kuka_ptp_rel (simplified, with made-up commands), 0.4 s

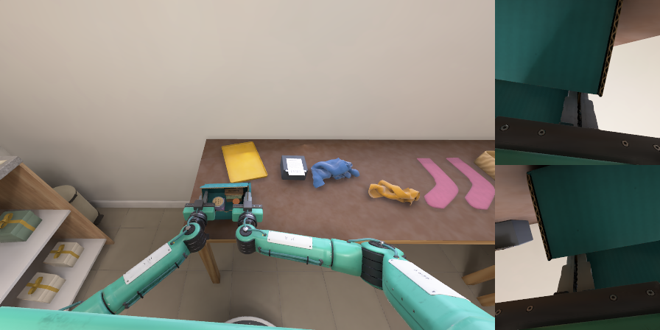R joints 40 15 -87 92 -38 -76 97, 608 31 97, 98 5 -21, -4 100 2, 2. L joints 6 31 -41 106 -48 -48 80, 603 213 97, 98 7 -21, -7 100 0, 2. Torso joints 749. Base. Head 3 44. Camera 136 5 743, 71 4 -70, 6 -100 0

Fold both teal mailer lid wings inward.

R: PTP_REL {A1 -1.15, A2 1.31, A3 -0.72, A4 4.65, A5 -0.41, A6 -2.82, A7 -2.19}
R: GRIP(48.1)
L: PTP_REL {A1 -0.02, A2 -0.04, A3 -0.03, A4 -0.05, A5 -0.10, A6 0.01, A7 0.06}
L: GRIP(0.3)
